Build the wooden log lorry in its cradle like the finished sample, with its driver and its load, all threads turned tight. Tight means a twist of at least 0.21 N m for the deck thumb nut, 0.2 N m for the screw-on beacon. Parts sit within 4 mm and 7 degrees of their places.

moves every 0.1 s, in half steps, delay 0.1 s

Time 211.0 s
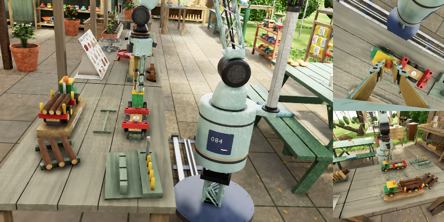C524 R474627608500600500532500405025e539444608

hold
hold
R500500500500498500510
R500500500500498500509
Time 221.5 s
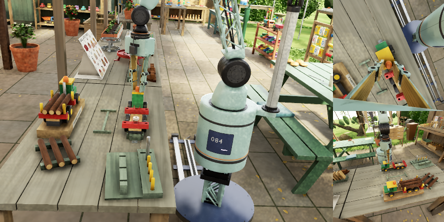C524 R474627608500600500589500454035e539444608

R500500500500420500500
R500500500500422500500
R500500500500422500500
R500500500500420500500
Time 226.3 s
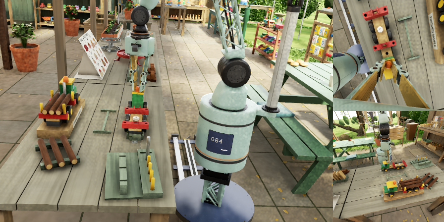C524 R474627608500600500413500549025e538444608

R500500500500578500500
R500500500500580500500
R500500500500580500500
R500500500500580500500
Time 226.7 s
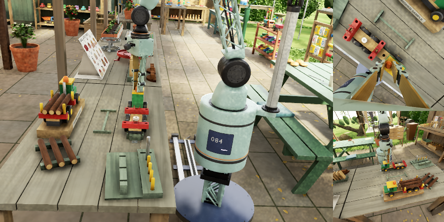C524 R474627608500600500450500587025e538444608

R500500500500580500500
R500500500500580500500
R500500500500580500500
R500500500500580500500
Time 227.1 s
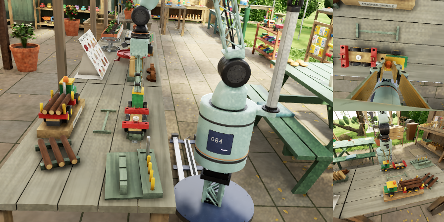C524 R474627608500600500509500600025e539444608

R500500500500580500500
R500500500500580500500
R500502500500582500500
R500500500500582500500
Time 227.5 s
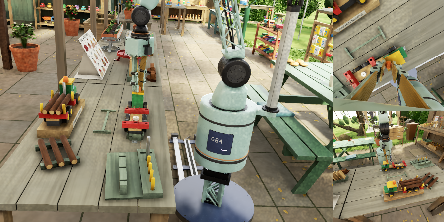C524 R474627608500600500564500577025e539444608

R500500500500582500500
R500500500500582500500
R500500500500584500500
R500500500500570500500
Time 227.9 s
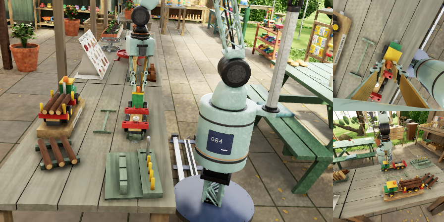C524 R474628608500600500596500526026e538444608

R500502500500538502500
hold
R500500500500502500500
hold
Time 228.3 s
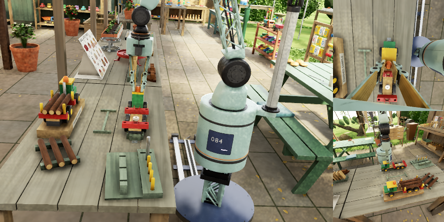C524 R474628608499600500600501494025e539444608

hold
R500500500500534500500
R500500500500568500500
R500500500500582500500
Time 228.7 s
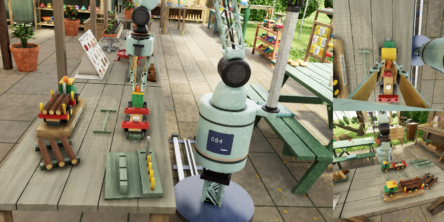C524 R474628608500600500597500476025e538444608

R500500500500584500500
R500500500500584500500
R500500500500584500500
R500500500500584500500
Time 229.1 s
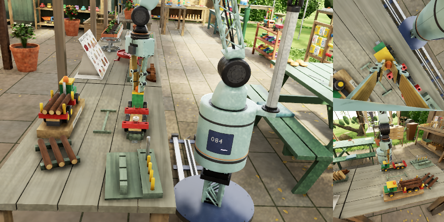C524 R474628608500600500571500430026e538444608

R500500500500582500500
R500500500500560502500
R500500500500530502500
hold
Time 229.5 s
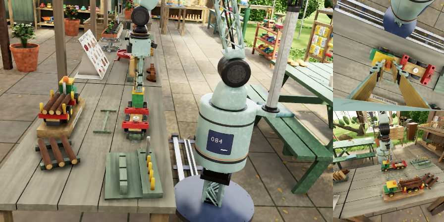C524 R474628608500600500524500403026e538444608

hold
R500500500500502498510
R500500500500502500509
hold
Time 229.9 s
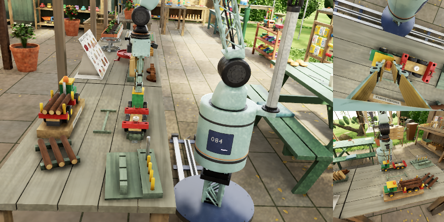C524 R474628608500600500521500402026e538444608

hold
R500500500500492500500
R500500500500464498500
R500500500500434498500
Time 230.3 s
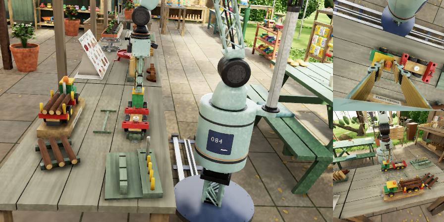C524 R474628608499600500526500403034e538444608

R500500500500422500500
R500500500500420500500
R500500500500420500500
R498500500500420500500
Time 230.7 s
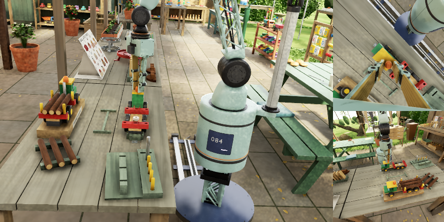C524 R474628608500600500570500428034e538444608

R500500500500420500500
R500500500500420500500
R500500500500420500500
R500500500500422500500
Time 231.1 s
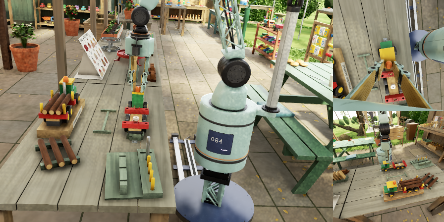C524 R474628608500600500598500482034e538444608

R500500500500422500500
R502500500500420500500
R500500500500420500500
R500500500500420498500
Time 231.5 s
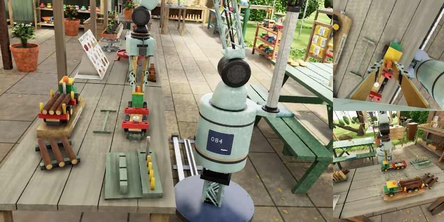C524 R474628608499600500591501542034e539444608

R500500500500420498500
R500500500500422500500
R500500500500422500500
R500500500500420500500
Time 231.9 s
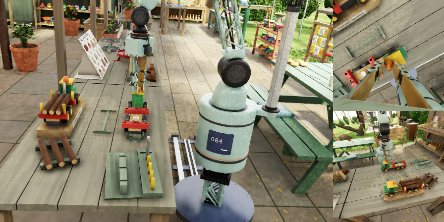C524 R474628608500600500551500586034e538444608

R498500500500420500500
R500500500500420500500
R500500500500422500500
R500500500500440500500
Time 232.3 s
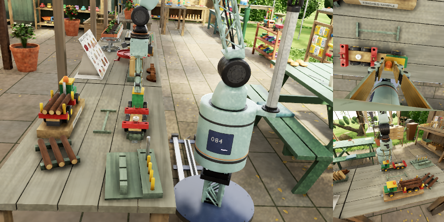C524 R474628608500600500492500600034e538444608

R500500500500470500500
hold
hold
R500500500500502500465
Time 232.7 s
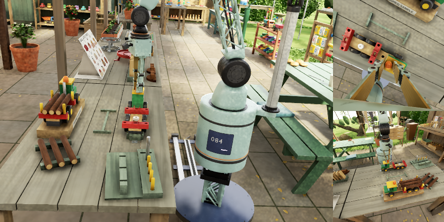C524 R474628608500600500464500593034e538444608

hold
hold
hold
hold
